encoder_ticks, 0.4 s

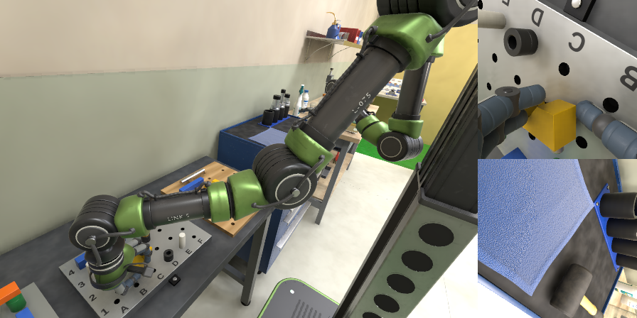R joints 30 -20 136 0 -108 0, 382 -395 1094, 65 -37 -67, 58 -33 74, 126, tips 0 -75 146, 12 74 147, -12 74 147. L joints 48 22 60 -3 -81 -116, 451 522 904, 21 -57 -80, -29 74 -60, 30, tips 0 23 146, 12 -18 145, -12 -31 147. Torso joints 802. Base. Camera 80 728 1439, 45 -76 -47, -82 -56 11
2395,1816,3601,2052,820,2042,126,0,-75,146,12,74,147,-12,74,147,2589,2299,2728,2016,1126,725,30,0,23,146,12,-18,145,-12,-31,147,802,0,0,2048

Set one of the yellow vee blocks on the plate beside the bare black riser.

2392,1816,3601,2051,819,2044,126,0,-75,146,12,74,147,-12,74,147,2571,2284,2757,1978,1124,743,61,0,45,144,12,-32,147,-12,-34,146,802,0,0,2048
